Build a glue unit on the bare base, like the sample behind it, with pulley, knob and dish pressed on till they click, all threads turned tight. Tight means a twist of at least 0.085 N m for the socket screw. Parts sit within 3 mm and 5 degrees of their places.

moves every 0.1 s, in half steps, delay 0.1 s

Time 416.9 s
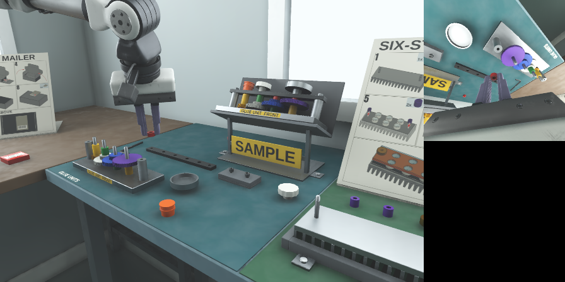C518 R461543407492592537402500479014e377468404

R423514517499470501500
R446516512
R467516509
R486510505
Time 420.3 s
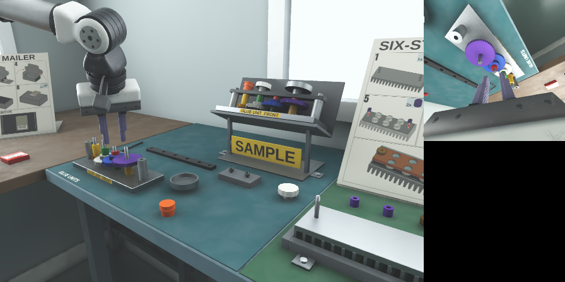C518 R446544412485593535408500461023e368467398

R514476512499468499500
R514490512500460497500
R516492515500460497500
R519492518500460497500
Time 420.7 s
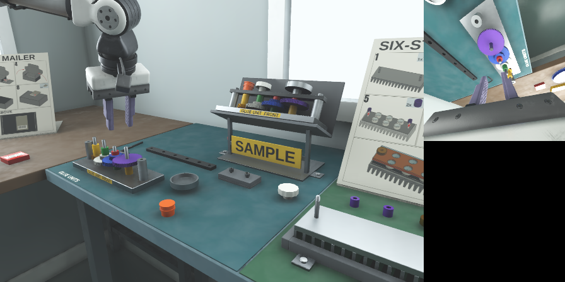C518 R449540415479593530421501439030e374465401

R522492521497458497500
R523490522497458497500
R523490519500460497500e533508518
R523492519500460497500e532508517
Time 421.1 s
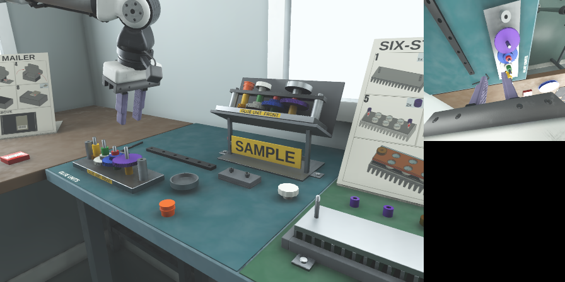C518 R454538419473594522442502419030e381465405

R523492519500460497500
R523492519500460497500
R523490519500460497500
R525492521499458496500
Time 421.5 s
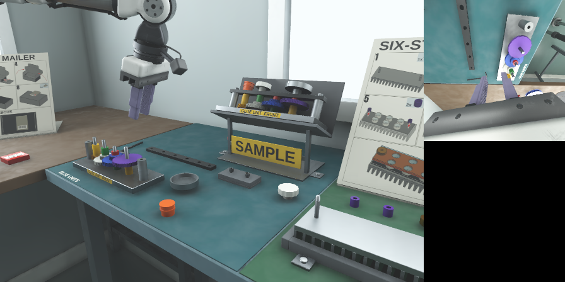C518 R459536423470594514467503406030e387466407

R525492521497460497500
R526492519499460499500
R525494518500460497500
R526494519500460497500
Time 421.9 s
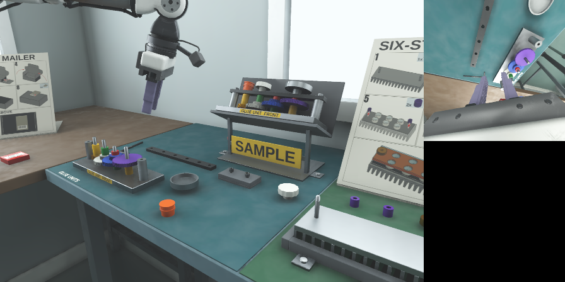C518 R464534427470595504496502400030e394467409

R525494521500460497500
R525496521500460497500
R526498519499460496500
R526498519499460496500
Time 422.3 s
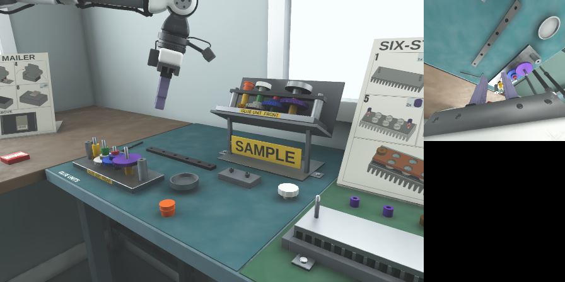C518 R469533431472596495524502403030e399468411

R526498519500458497500
R526498519500458497500
R526498519500460497500
R527500521500460497500
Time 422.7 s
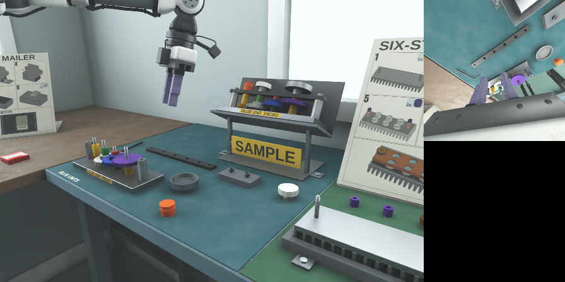C518 R475533435477596487551500414030e404470412

R527500521501460499500
R527502521501460499500
R526502522503460500500
R526502522503460500500
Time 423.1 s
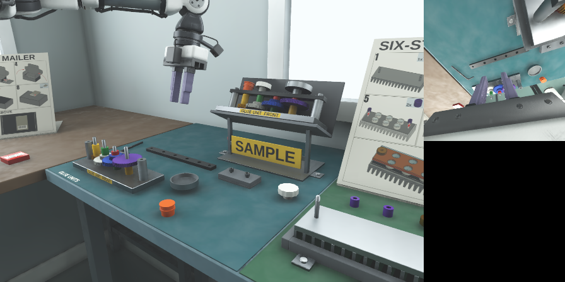C518 R481533439482597482573501432030e409471413

R526502522503460500500
R529504522504460499500
R527506524506458500500
R526506522504460502500
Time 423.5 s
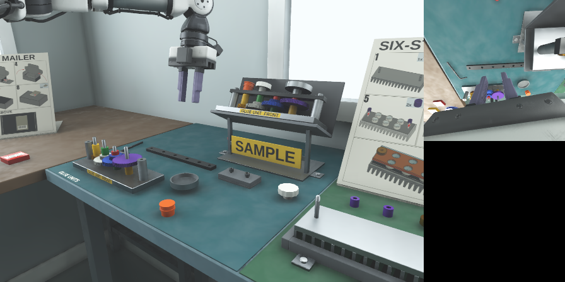C518 R486534444488597480590502456030e413472413

R526506522503460500500
R529506522504460499500
R527506524506458500500
R527508524504460502500
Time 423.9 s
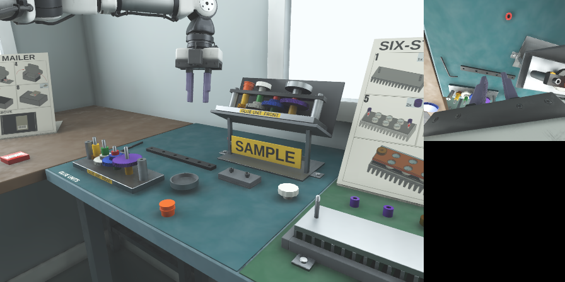C518 R492535449494598479599503484030e418474414

R527510524503460500500
R527510524503460500500
R526510522504460499500
R527510524504460499500
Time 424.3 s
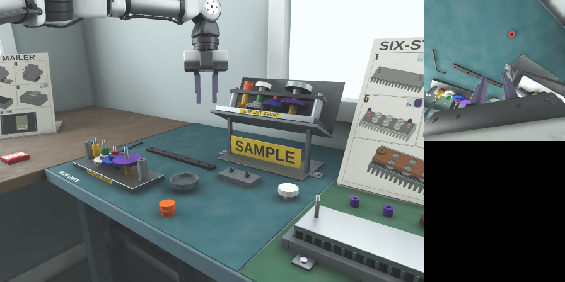C518 R497536454500598480599503512030e423476414

R527510524503458500500
R527510524504458502500
R526510522504460502500
R522510521506460500500
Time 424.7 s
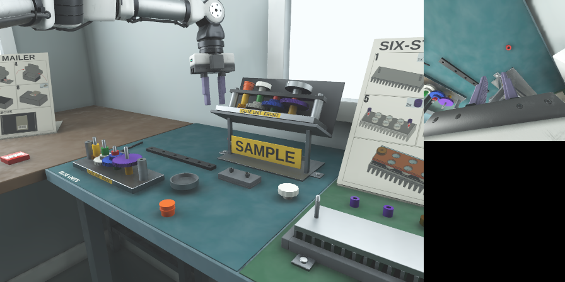C518 R503538458505598483591503540030e428477413

R519510518504460499500
R516510518504460499500
R516510515503460500500
R514510512503458500500
